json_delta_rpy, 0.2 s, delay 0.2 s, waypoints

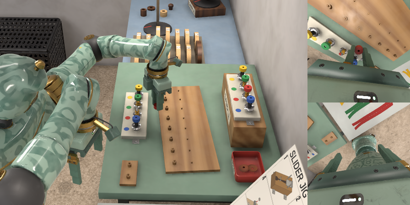R 348 32 231, 0 0 -100, 0 -100 0, 110. L 384 472 99, 1 0 -100, 69 -72 1, 23. Base. Camera 746 -656 1014, -25 75 -61, 95 32 1

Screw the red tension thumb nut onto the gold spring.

{"right": {"position": {"x": 0.2, "y": 0.1, "z": 0.0}, "rotation": {"roll": 0.0, "pitch": -0.1, "yaw": 0.0}}, "left": {"position": {"x": -71.7, "y": 2.2, "z": -0.2}, "rotation": {"roll": 0.3, "pitch": 0.8, "yaw": 29.9}, "grip": 0.09}, "base": {"forward": 0.2, "left": 0.0, "turn_left": 0.0}}
